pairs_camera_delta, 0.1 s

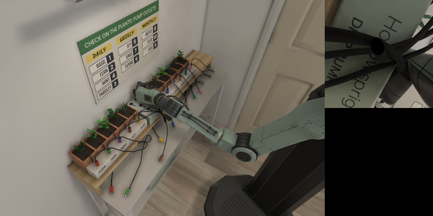R -89 -109 1099, -5 -56 83, -100 2 -5, 4, tips 22 39 129, 24 72 130, 8 52 85, -14 48 79. Base. Camera 884, 0 -70 -72

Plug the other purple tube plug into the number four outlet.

position x=-1 y=+3 z=-3 rotation rx=-0.1 ry=+0.2 rz=+0.2 grip=+4 thumb thumb_x=+1 thumb_y=-1 thumb_z=+0 index index_x=-1 index_y=+5 index_z=+0 middle middle_x=+0 middle_y=+0 middle_z=+3 ring ring_x=+0 ring_y=+0 ring_z=+0
